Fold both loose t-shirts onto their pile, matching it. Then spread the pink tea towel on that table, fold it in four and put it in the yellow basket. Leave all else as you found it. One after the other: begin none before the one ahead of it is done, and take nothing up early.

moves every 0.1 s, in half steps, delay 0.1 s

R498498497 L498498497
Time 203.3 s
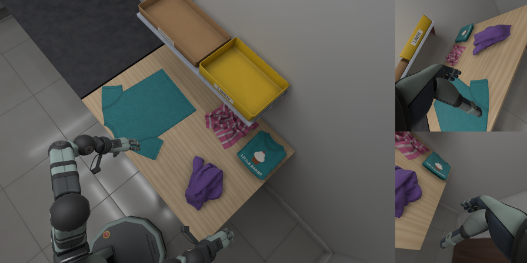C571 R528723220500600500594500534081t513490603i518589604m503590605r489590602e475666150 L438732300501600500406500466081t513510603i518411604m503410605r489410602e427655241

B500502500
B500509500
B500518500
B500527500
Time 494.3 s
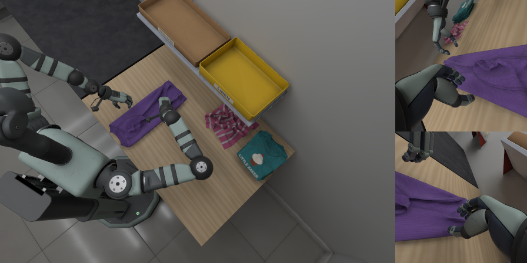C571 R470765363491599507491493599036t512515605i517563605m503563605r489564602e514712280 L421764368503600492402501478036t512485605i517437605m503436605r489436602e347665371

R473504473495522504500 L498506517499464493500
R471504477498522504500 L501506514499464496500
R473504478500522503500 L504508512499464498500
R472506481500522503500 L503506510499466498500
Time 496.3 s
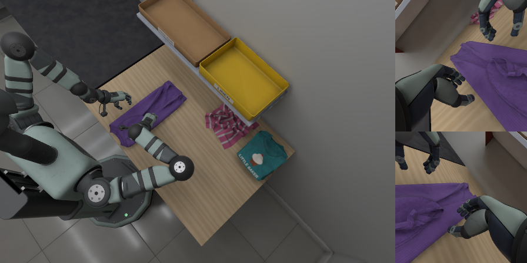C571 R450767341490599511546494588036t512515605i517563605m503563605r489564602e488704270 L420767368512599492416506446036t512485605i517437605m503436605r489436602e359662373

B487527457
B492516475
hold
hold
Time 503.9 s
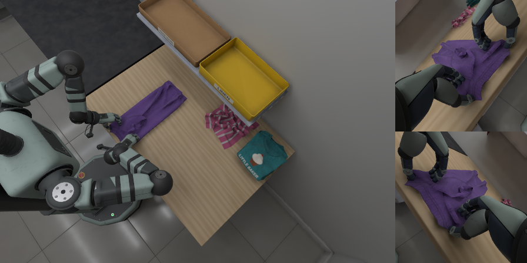C571 R429783324492599512554494584035t513515604i517563605m504563605r489564602e477710266 L407783348512599490413506451035t512485605i517437605m503437605r489437602e396677366

Rt501512498i500493499m500497499r500494500 L499502498t501488498i500505499m500502500r500505500
R497502502t502522495i500488498m500494499 L499502498t502479495i500511498m500505499
R498504504t503528490i500484495m500491498r500496500 L499502498t503473491i500516496m500508498r500504500
Rt502522492i500486496m500491499r500495500 L499502498t502478491i500514496m500508498r500504500
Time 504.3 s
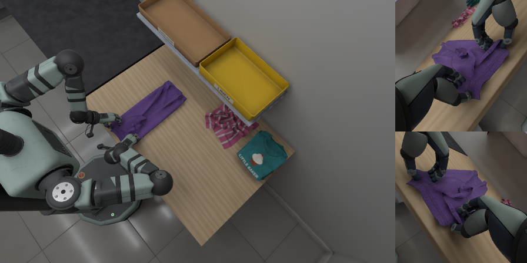C571 R430784325492599512554494584013t514531601i517554604m504559604r489559602e477710266 L408783348512599490413506451014t514470602i517445604m503441604r489440602e395677367

R498502501t501511496m500492499r500495500 L499504498t501487495i500509498m500507499r500505500
Rt500508497i499492498r500494500 L499504498t500493498r500506500
R497504502t500507498m500495500r500494500 L499502498m500504500r500506500
R497504502t500506498i499492498 Lt500494498i499507498m500504500r500505500
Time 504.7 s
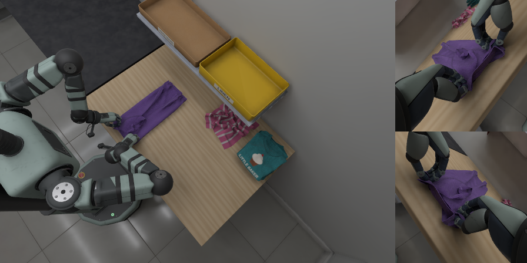C571 R430784325492599512553494584001t515538600i517551604m504552603r489553602e477710266 L408783349512599490413506451000t515461600i518449603m503447603r489446602e395676367

R498504501t500508497i500491497m500496499r500496500 L499504498r500505500
R498504501i500490497m500496499r500496500 L499504498
R498504501t501511496i500489497m500495499 L499504498t500492496i500509497m500503499
R497504502t501515493i500486495m500494498 L499504498t501486494i500513496m500505499
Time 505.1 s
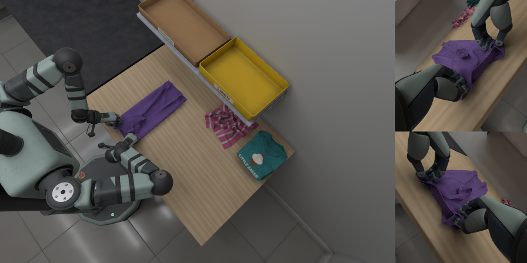C571 R431784326492599513553494584001t514537601i517550604m503550604r489549602e477709266 L409783349512599490413506451000t515461600i517449604m503450603r489450602e395676368

R497504502t502517491i500485494m500494498r500497500 L499504498t501485492r500502500
R500504503t502518491i499484494m500493498 L500504500t501484492i499514495m501505499r500502500
Lt501482491i499516494m501506498r500503500
R498502501t501519490r500498500 L500502500
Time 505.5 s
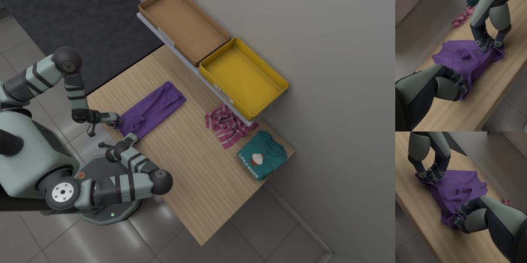C571 R431784327492599512553494584000t515537601i518550605m503548604r489547602e477709266 L410783349512599490413506451000t515461601i518449605m504452603r489452602e394675368

R498504501t501520490i499483493m501493498r500498500 Lt501482490i499517493r500502500
R497504502r500498500 L499504498t501481490m500506498r500503500
R498502501 Li499518493
Rt501521489i497482492m500493497r500498500
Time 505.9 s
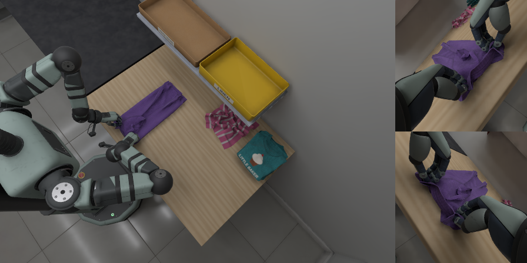C571 R431783327492599512553494584000t516537602i520550605m503548604r489545602e477709267 L410783350512599490413506451000t515460601i518449605m503454603r489454602e394675368

Lt501481489
Lt500480489i496519492m500504498r500501500
Rm501493497 Lm500505498r500502500
hold
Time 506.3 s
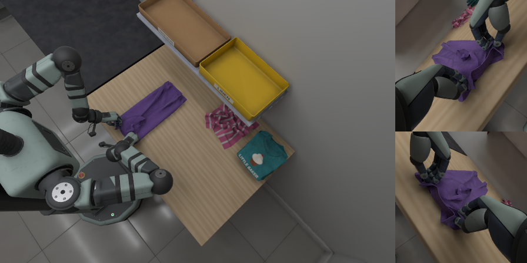C571 R431783327491599512553494584000t514537601i515550605m503547604r489544602e477709267 L410783350512599490413506451000t514459601i517450605m503455603r489455602e394675368

L496504498
hold
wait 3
R498490504 L498492501
R502478506 L502480503
